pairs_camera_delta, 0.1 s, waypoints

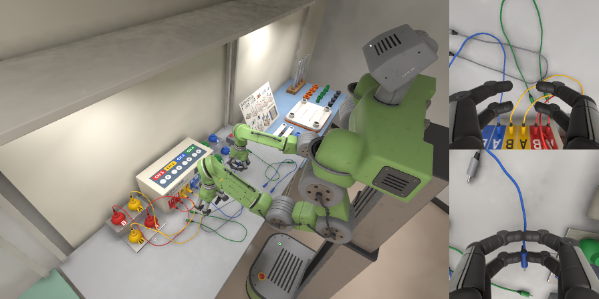R 71 101 1259, -4 73 68, -92 -29 26, 0, tips 19 -7 130, 18 5 130, -18 10 129, -18 -11 129. L -66 251 1016, -4 73 68, -58 54 -61, 33, tips 19 25 131, 18 -25 130, -18 -25 131, -18 25 130. Base. Camera 977, 3 -73 -68

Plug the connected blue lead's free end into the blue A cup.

R: position x=-58 y=-109 z=+14 rotation rx=-15.2 ry=-2.2 rz=+25.6 thumb thumb_x=+0 thumb_y=+19 thumb_z=-14 index index_x=+0 index_y=-28 index_z=-25 middle middle_x=+0 middle_y=-26 middle_z=-21 ring ring_x=+0 ring_y=+27 ring_z=-20 | L: position x=+0 y=+0 z=+1 rotation rx=-0.8 ry=-0.1 rz=+0.3 grip=+1 thumb thumb_x=+0 thumb_y=+0 thumb_z=+1 index index_x=+0 index_y=+0 index_z=+0 middle middle_x=+0 middle_y=-1 middle_z=+0 ring ring_x=+0 ring_y=+0 ring_z=+0 | base forward=+1 left=+0 turn_left=+0.0
